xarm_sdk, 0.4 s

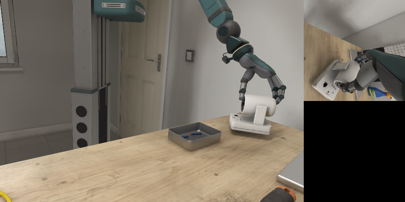R 645 -411 115, -5 -41 -91, 99 -10 0, 79, tips 14 1 124, 22 95 125, 4 96 125. Camera 426 -1096 255, -16 95 -26, 98 18 6
arm.set_servo_cartesian([644.6, -411.4, 114.5, -179.7, 24.1, 84.2])
arm.set_gripper_position(703)
arm.move_thumb(14.3, 1.3, 124.4)
arm.move_index(21.6, 95.2, 125.3)
arm.move_middle(4.2, 96.1, 125.3)

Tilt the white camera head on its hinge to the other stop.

arm.set_servo_cartesian([645.6, -410.7, 97.7, -180.1, 24.0, 84.2])
arm.set_gripper_position(570)
arm.move_thumb(16.2, 47.2, 117.3)
arm.move_index(20.9, 64.0, 124.3)
arm.move_middle(4.2, 79.8, 124.2)
